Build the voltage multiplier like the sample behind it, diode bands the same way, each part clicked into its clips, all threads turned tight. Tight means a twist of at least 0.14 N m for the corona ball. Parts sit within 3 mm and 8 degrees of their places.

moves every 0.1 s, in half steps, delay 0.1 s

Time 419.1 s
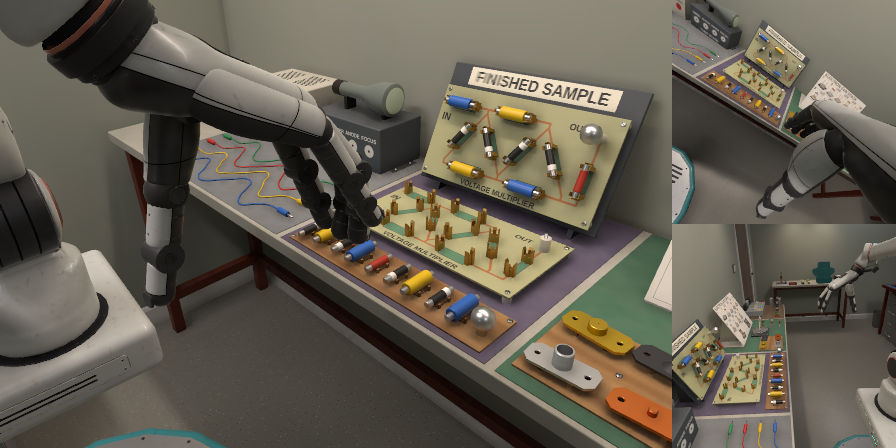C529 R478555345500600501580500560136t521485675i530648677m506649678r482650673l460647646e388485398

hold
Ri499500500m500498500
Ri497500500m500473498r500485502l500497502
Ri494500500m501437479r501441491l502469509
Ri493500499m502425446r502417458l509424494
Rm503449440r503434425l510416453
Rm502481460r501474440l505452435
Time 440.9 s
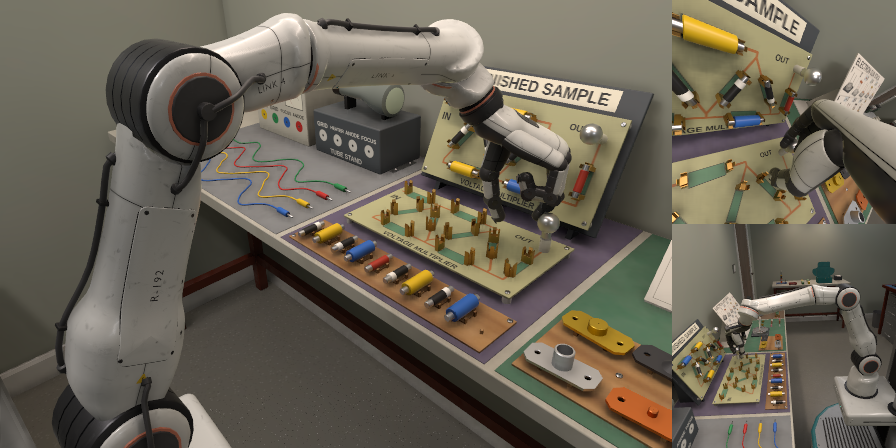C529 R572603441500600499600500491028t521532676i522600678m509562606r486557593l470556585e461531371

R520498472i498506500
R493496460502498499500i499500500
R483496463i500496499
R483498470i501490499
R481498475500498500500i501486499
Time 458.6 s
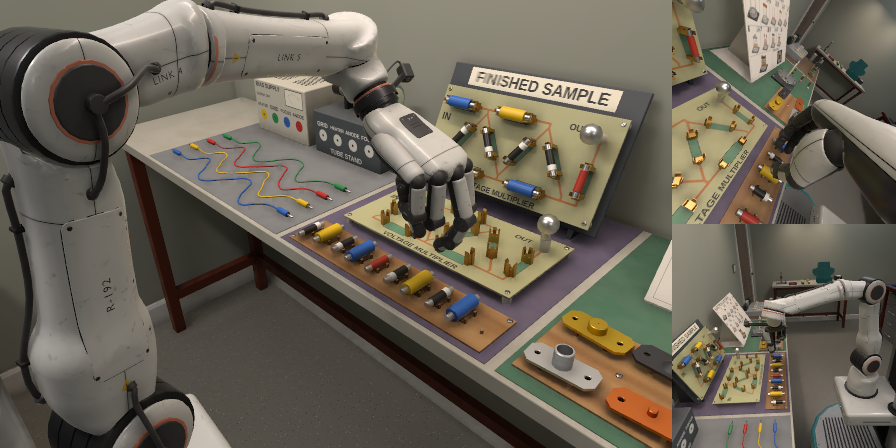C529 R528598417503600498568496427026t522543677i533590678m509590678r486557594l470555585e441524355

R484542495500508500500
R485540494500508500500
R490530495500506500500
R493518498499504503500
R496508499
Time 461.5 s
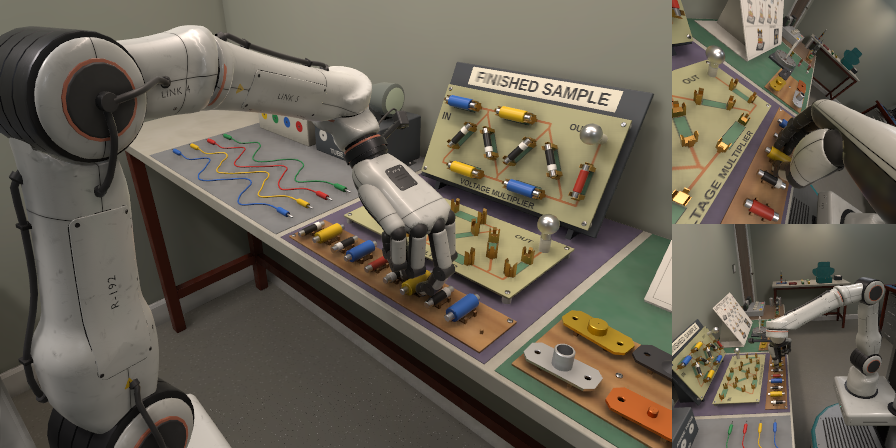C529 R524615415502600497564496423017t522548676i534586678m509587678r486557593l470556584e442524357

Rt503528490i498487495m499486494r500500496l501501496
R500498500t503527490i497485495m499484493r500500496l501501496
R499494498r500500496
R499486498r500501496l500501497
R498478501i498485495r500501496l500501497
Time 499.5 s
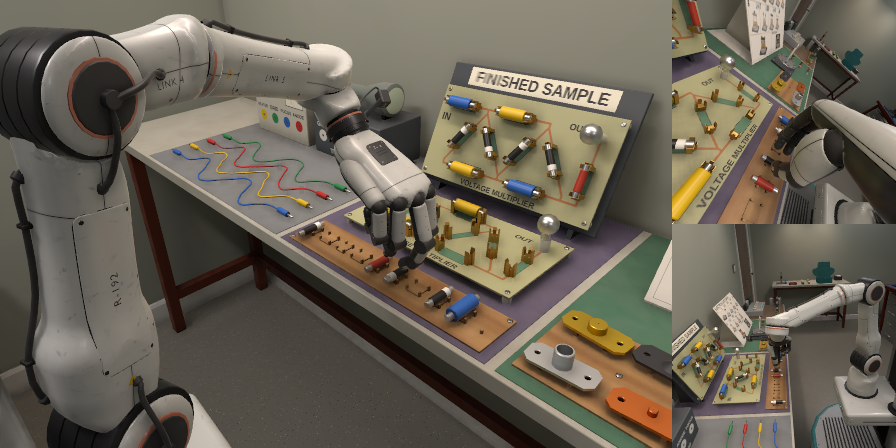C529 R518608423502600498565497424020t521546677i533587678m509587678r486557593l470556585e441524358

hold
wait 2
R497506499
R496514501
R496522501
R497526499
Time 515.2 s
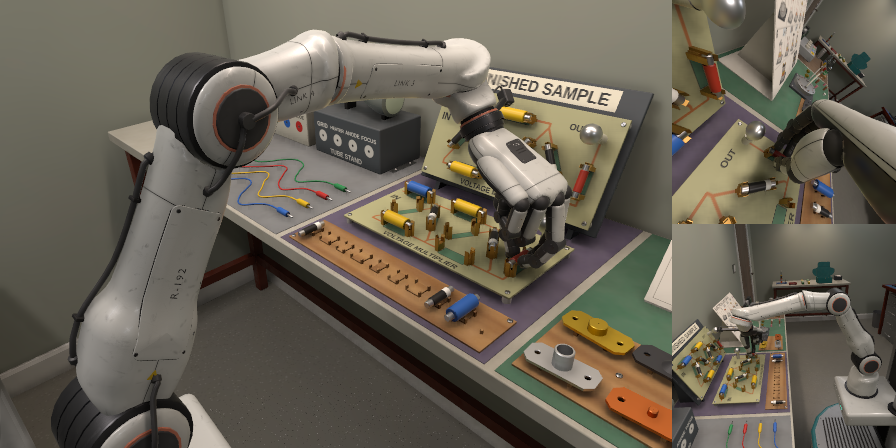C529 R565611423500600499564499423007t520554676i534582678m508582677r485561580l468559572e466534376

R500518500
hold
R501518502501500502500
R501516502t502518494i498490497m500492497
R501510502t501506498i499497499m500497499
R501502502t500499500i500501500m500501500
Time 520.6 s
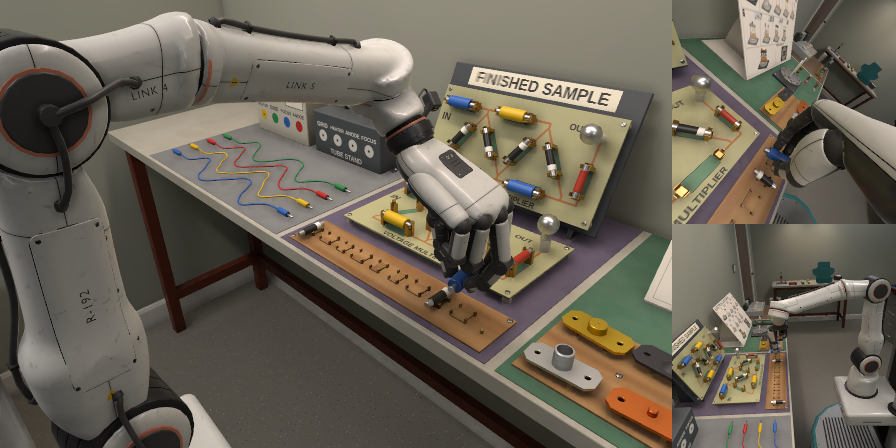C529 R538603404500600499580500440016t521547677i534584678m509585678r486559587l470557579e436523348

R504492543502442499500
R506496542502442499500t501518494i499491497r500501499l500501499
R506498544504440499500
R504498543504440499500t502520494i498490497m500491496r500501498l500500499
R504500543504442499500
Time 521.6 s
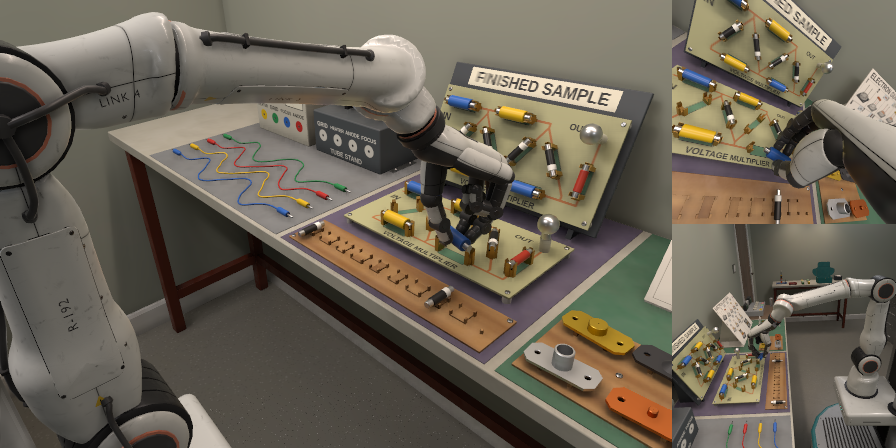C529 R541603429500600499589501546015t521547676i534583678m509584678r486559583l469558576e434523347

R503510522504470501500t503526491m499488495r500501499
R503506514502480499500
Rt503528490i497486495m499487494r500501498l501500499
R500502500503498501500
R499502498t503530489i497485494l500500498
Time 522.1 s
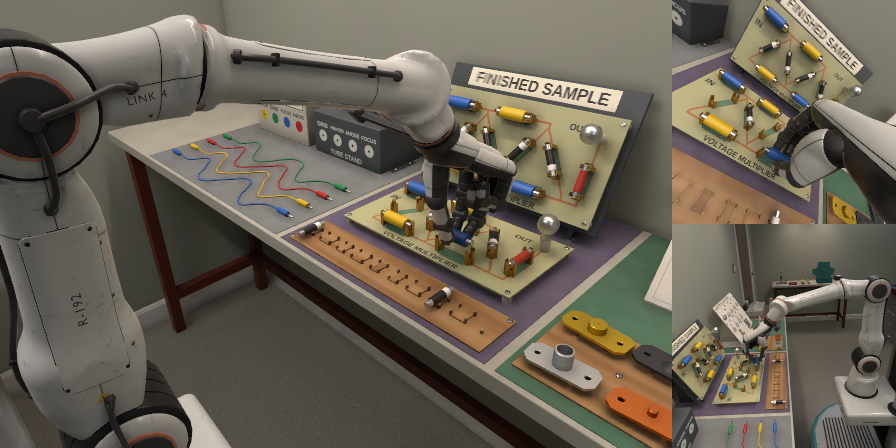C529 R541605433500600499577500563015t521548676i534583678m509584678r486560581l469559574e437523349

hold
hold
Rt504531488m500486493r500501499l501501499
hold
hold
R496502501496500495500
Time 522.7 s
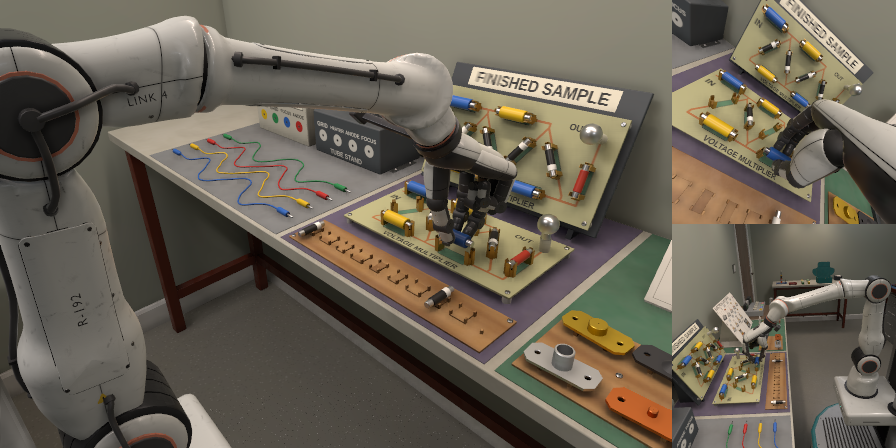C529 R541606433500600500577500563015t521548676i533583678m510584678r486561580l469560572e437523349

R495508504491498492500
R497512503489498493500
R501514502491500492500
R499512503
R494510502500500500500
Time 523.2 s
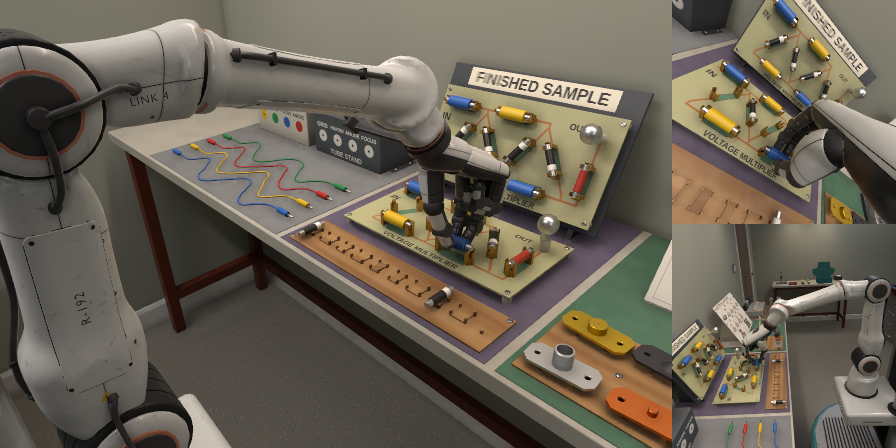C529 R541609434506600493577500564014t521548676i533584678m510584678r486561580l469560572e437523349

R494512502503500503500
R496516501506500506500
R497522499510498509500
R497528499510498509500
R496526499506500506500m498487495
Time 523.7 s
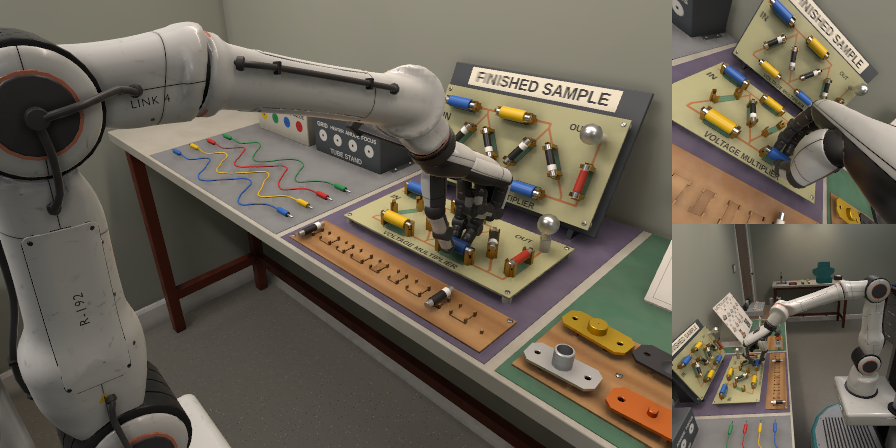C529 R541610434502600499577499564014t521548676i533583678m510583677r486561580l469560572e437523349

Rt504530489i498484494m498486494
hold
hold
R494510502t502516495i499492497m500493497
R494502502t500501500i499500500m500499500
R494498502t500499500i500501500m500501500
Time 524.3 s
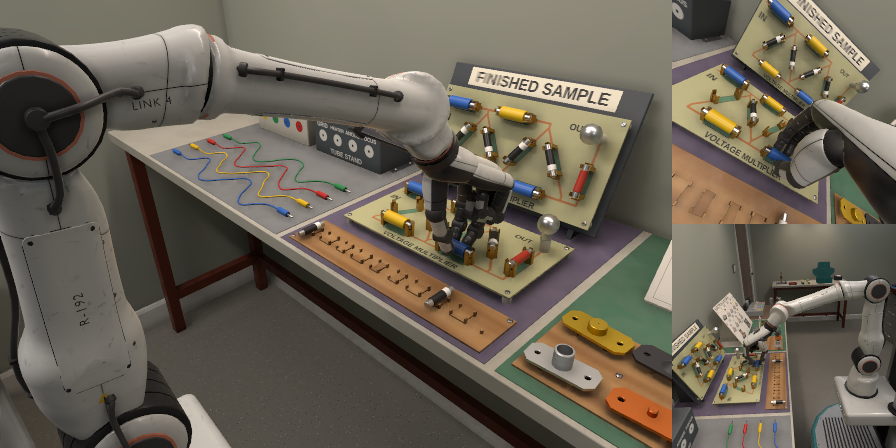C529 R541611434501600500577499564016t520547676i533584678m508584677r486561580l469560572e438523349

R494494502501498502500t500499500i500501500m500501500
R489480504501494502500t501498500i500502500m500502500
R479468507500486500500t501497500i500502500m500502500
R463466515500474500500i500504500m500503500r500500501l500500501
R447472524502462499500m500503500r500500504l500499502
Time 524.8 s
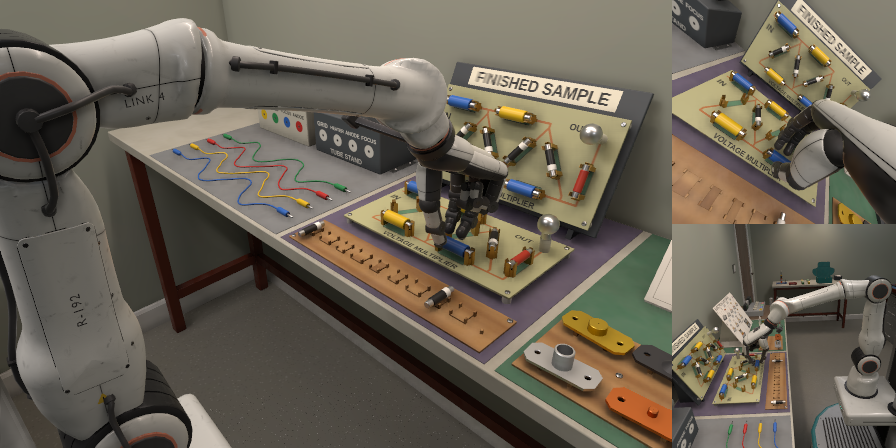C529 R536605436500600500569500572023t521543676i533588678m508587678r486561580l469560572e435523348

R437478532502452499500m500503500r500497508l501497507
R425486536501444502500i500501500r500498505l501498504
R422494537501440504500r500497506l501498507
R424496536503440503500r500497505l501499506
R422498539503442503500r500498505l501499505
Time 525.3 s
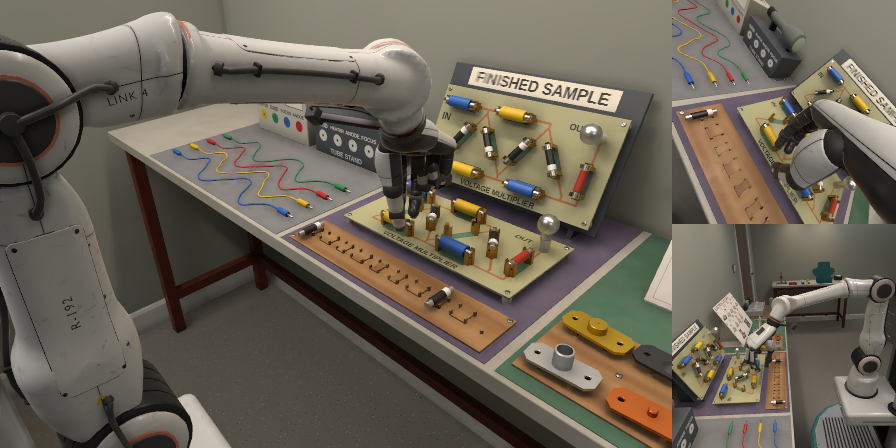C529 R517602445501600500525499597026t521543676i533590678m508590678r486557590l470556582e434523347

R422500539503442503500r500500503
R424500536501442504500r500501502l500500501
R422502537501440504500
R422508539501440504500
R424516536501444504500
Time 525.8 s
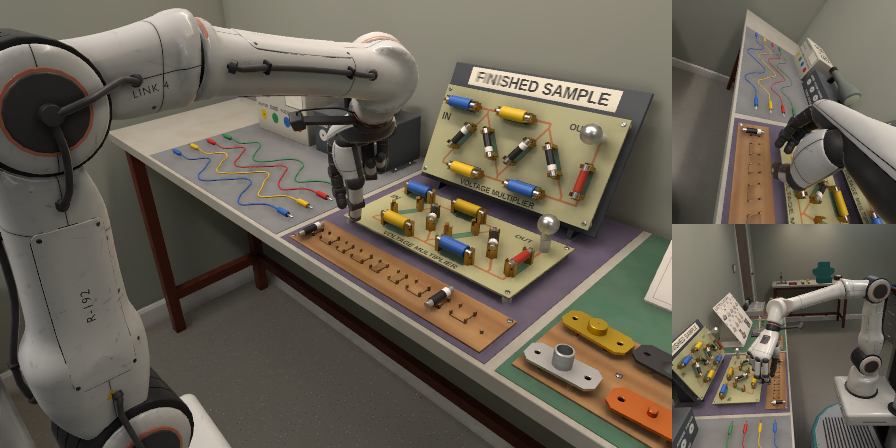C529 R497602455501600502475499597026t521543676i533590678m508590678r486557593l469556584e437523350

R429522534501448504500
R442526528501456504500
R460520518501468504500
R474512511501480504500
R489504504
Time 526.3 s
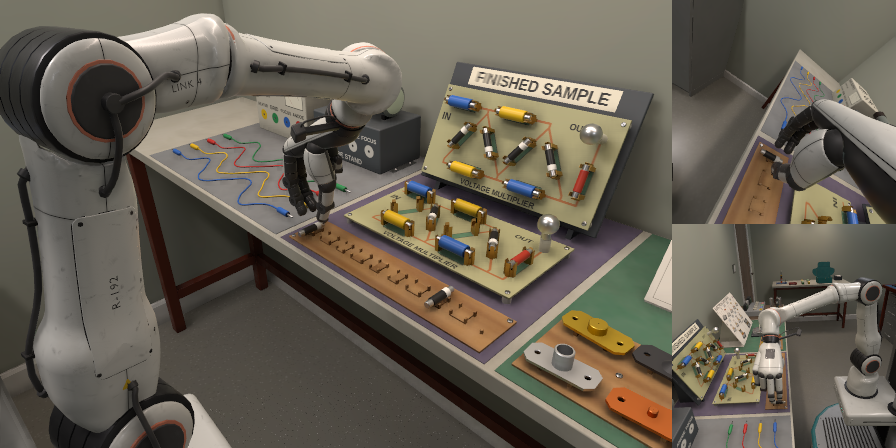C529 R481608462499600502438498578026t521543676i533590678m508590678r486557593l469556584e444525359

hold
R499500498
R499500498500500500500
hold
hold
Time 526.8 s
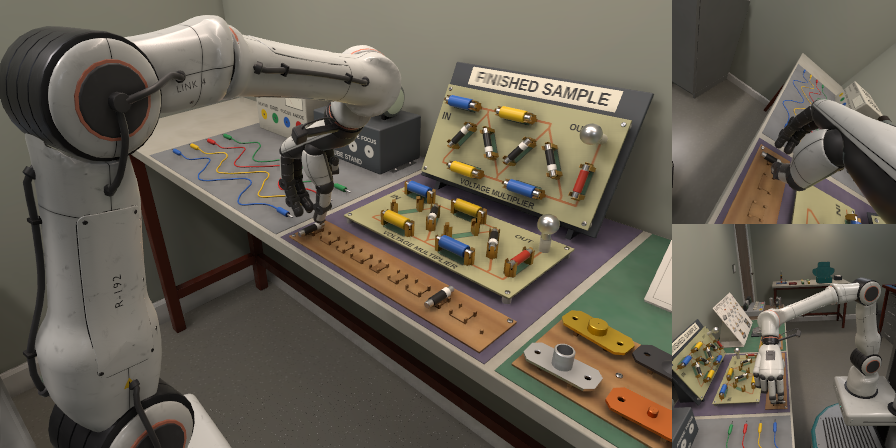C529 R481608462498600502437497578026t521543676i533590678m508590678r486557593l469556584e444525359

R499504498t501502500i500497500m501498500
R497512497500498500500t501503500m500499500
R497520497t501512497i499493498m500495498r500500497l501500498
R497524497t500501500i500498500m500499500r500500501l501500500
R499524498t501507498i500496499m500496499r500500499l501500499
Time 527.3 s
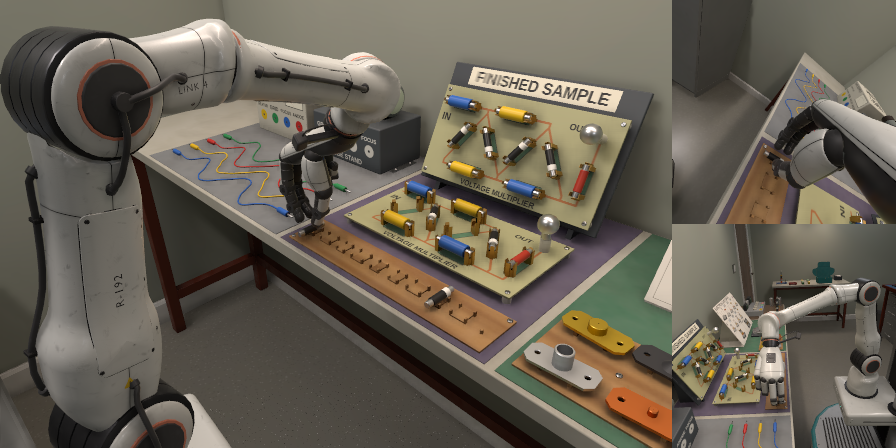C529 R480613462498600502437498577014t522551675i533584677m509587677r486557592l470556583e445525360

R499520498t500495502i501503501m500501502r500500502l500500501
R499512498m500501501l500500501
R499506498
R501502497
R501502497t499497501
Rt499496501
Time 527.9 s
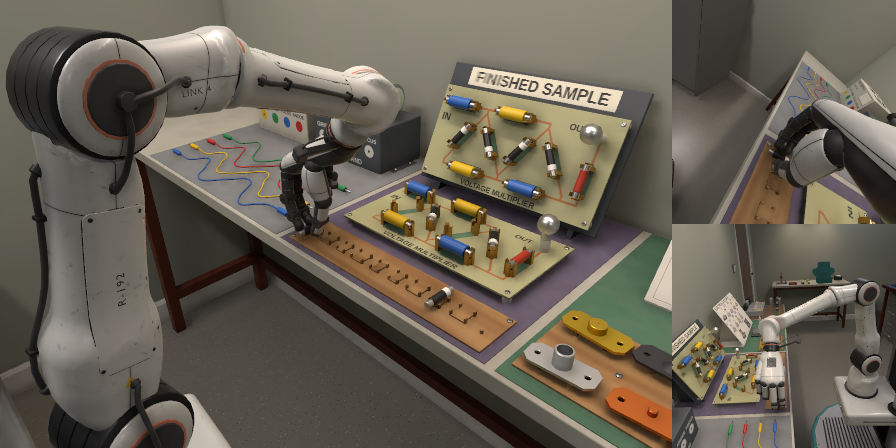C529 R480616462498600502437498578018t522548676i534587678m509587678r486557594l470556585e445525360

hold
Rt499498501i500497500m500497500
Rt499498500i500494500m500495500
Rm500495500
Rt499498500i500494500m500495500
Ri500494500m500500499
Rt500502500i499498499m500498499
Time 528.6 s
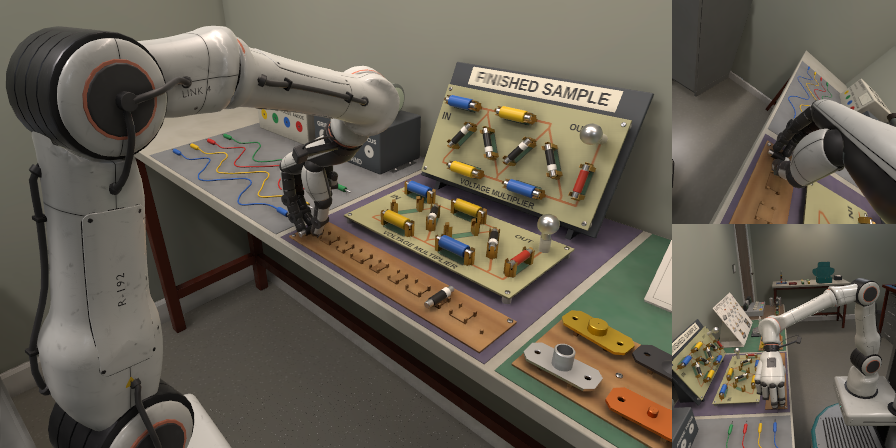C529 R480616462498600502437497577012t522548676i534580679m509582678r486557594l470556585e445525360

Rt500506498i499498498m500497498r500501497l500500498
R501498497t500507498i499496498m500495499r500500496l500500497
R501492497r500500496l501500496
R501482497i499495499r499501496l501501497
R503474497t501506499l500501497
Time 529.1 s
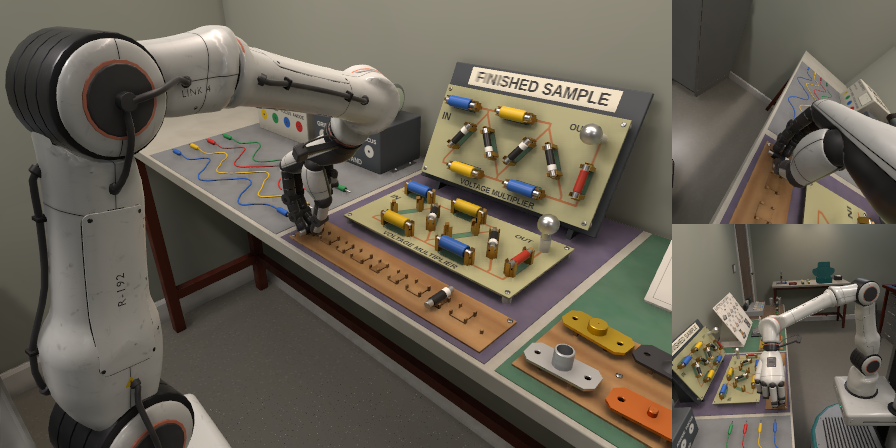C529 R480614462498600502437497577009t521550675i534579678m509581678r486557589l470556580e445525360

R511462501500502500500t501508498i499495498m499495497r500501497l500501497
R525456504500508500500t501510498i499495498m499495498r500501497l500501497
R547456509500516500500t501511497i499494498m500495498r500501497
R572462514500524500500t501512496m500495498r500501497l500501498
R590472518498530501500t502513496i498493498m500494498r500501497l501501498
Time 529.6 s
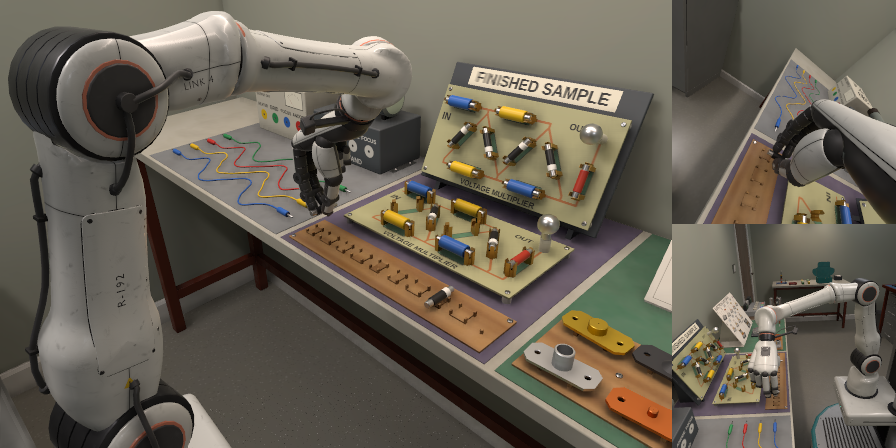C529 R490604465499600502446498584008t522550676i534579678m509580678r486559584l469558576e447525361

R602480521497534499500t502514496i498492497m499493497
R604490522499536496500r499501498l500500499
R603498523501536496500t502516495i498491497m499492497l500500499
R595510519501532497500t502517495i498491497
R582518517501528497500t502518494
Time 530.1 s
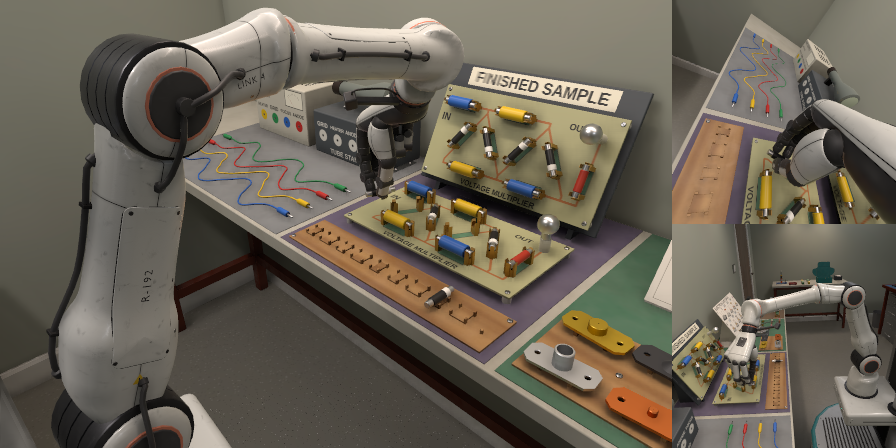C529 R516602471499600500473500596007t522551676i533579678m508579678r485560582l469559574e456528368

R556516511501520496500t502519494i498489496m500491496
R532510506501512496500
R513504502t502521493i498488496m500490495
Rt502520493i498489496r500501499l500500499
Rt502516495i498491497m499492497r500501498
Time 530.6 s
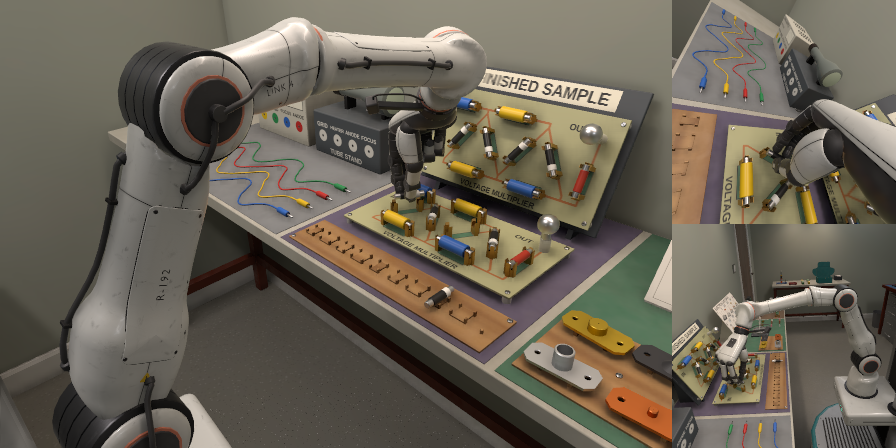C529 R527605473500600500486500599007t522551676i534578678m509579678r485560581l469559574e462531372

Rl500501499
Rl501501499
Rr500501499
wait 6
R494502502501500496500
R489508506503500489500
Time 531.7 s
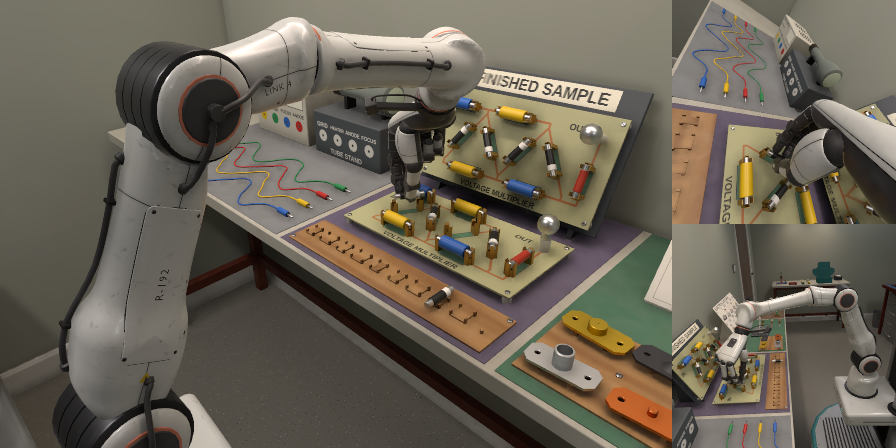C529 R527605473501600500486500599007t522551676i534579678m509579678r486561580l469560572e461531371

R491512505502500487500
R497514499503500489500t502518494i498490496m500491495
R499512496t502517495m500492496
R495508497i498491497
R495508497499498504500t501519494i497489496m499491496
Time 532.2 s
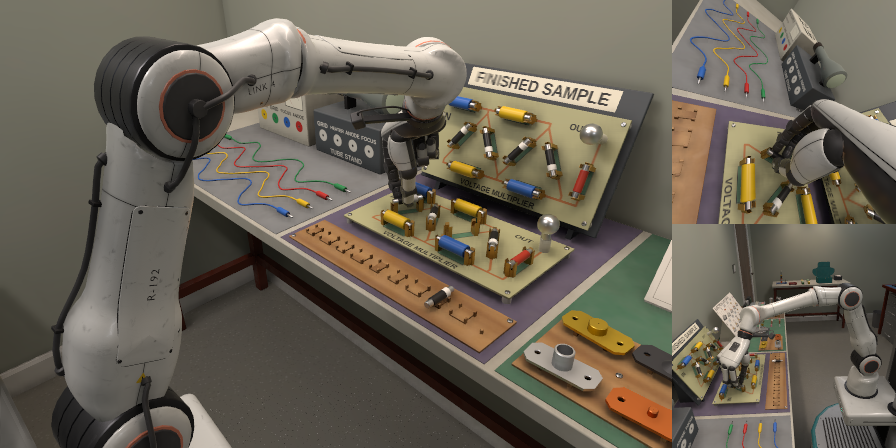C529 R526609475509600502486499599007t522551676i534579678m509579678r486561580l469560572e457529369

R497512497499498509500t502521492i497488495m499490495
R499518496497500511500t503523492i497486495m499489495
R499524496496500514500i498487495
R499522496t503523492
Rm499489495
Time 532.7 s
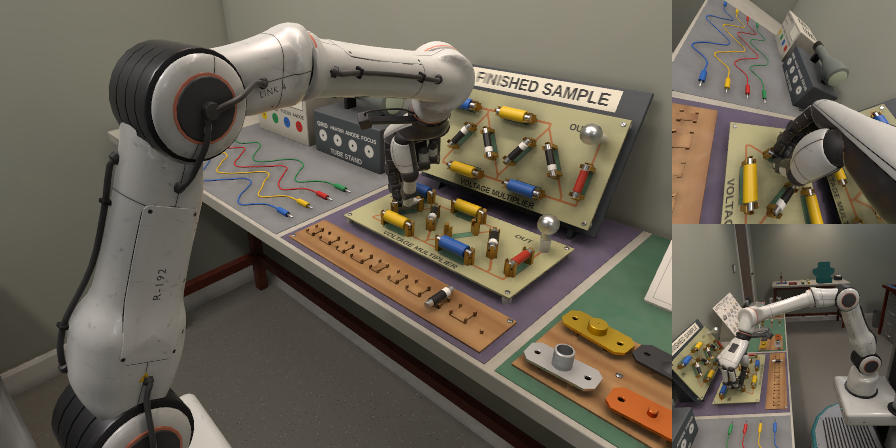C529 R526611475501600501485499599006t522551676i534579678m509579678r486561580l469560572e461531372

hold
hold
R497508497t501512497i499493498m499494498
R497500497t500501500i500500501m500499500
R494496496t500499500i500501500m500501500
R496492493t500499499i500501499m500502499
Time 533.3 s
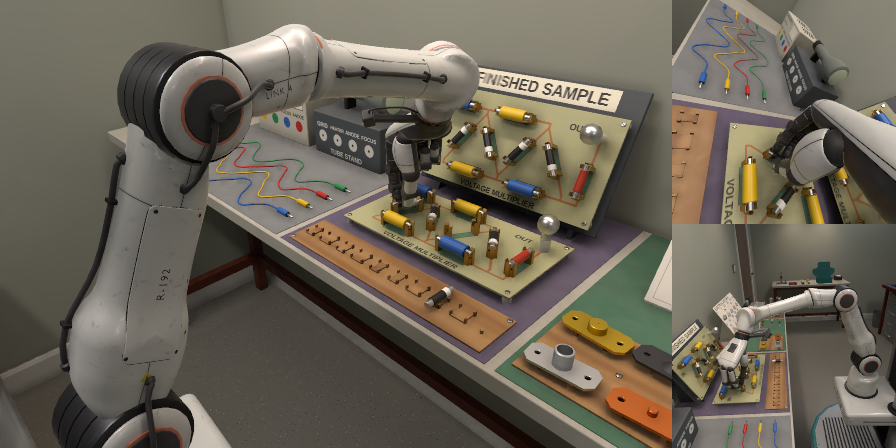C529 R526610475501600500485500599008t521550676i534580679m509580678r486561580l469560572e461531372

R497480484501498502500t500498499i500502499m500502499
R499466466501494502500t500497500i500502499m500502500
R502464438500486500500t500496500i499504498m500506500r500497504l501497503
R506472411500480500500t500498501r500496505l500498503
R508480392501476502500i499503500r500498509l501498508
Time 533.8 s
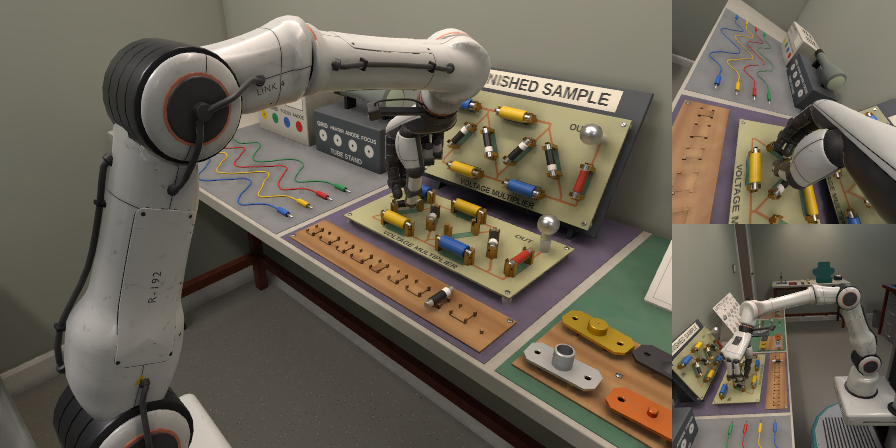C529 R526604465501600501478499598018t521546676i534586677m509586678r486559582l469558574e460530368

R508486379499474503500r500499507l500499505
R508492373499472503500r500500506
R508496373499472503500i500499500l500500502
R509498370497472503500r500500503l501500502
R508500373497472505500r500500503l501500502
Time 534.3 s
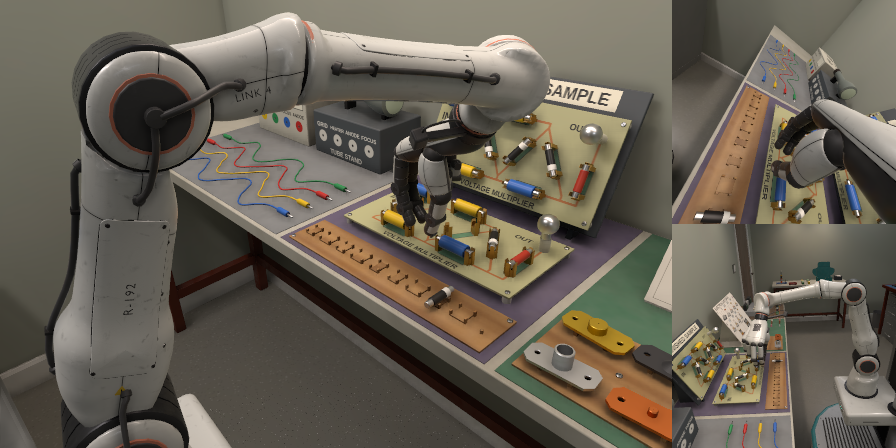C529 R529602429501600504452497588020t521546677i533587678m509588678r486557592l469556581e456527357

R506506386497474505500l501500502
R505514403495478504500l500500502
R504522431495484504500
R502528455495490504500l501499501
R501522478l501499501
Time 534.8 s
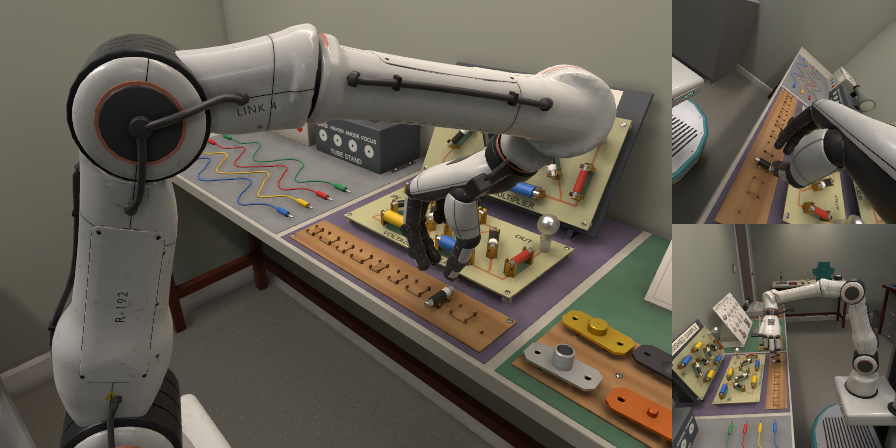C529 R531606408499600504438496579020t521546677i533587678m509588678r486557594l469556584e458527354

R500510494496498501500
hold
R497500499
hold
hold
hold
